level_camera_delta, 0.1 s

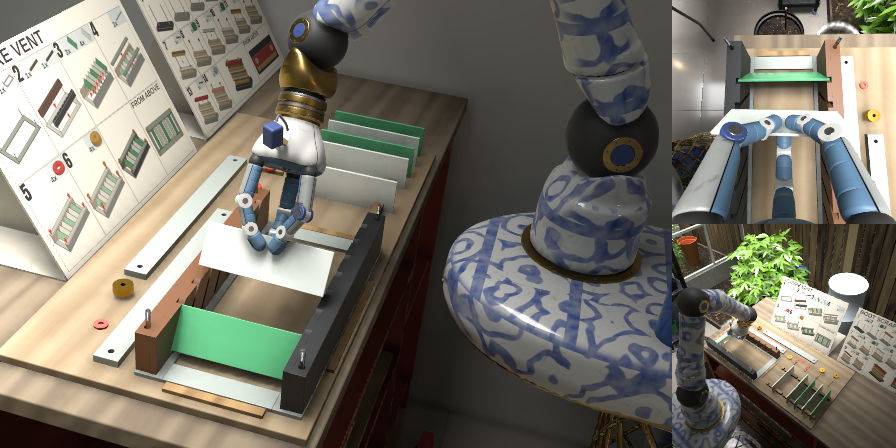R -27 579 921, -16 83 -54, -71 28 64, 5, tips 0 -11 147, 9 5 147, -8 5 147. Camera 707, 5 51 86, 100 -9 0

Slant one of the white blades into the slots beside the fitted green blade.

R499508495500500500495t500505497i490499495m514493492
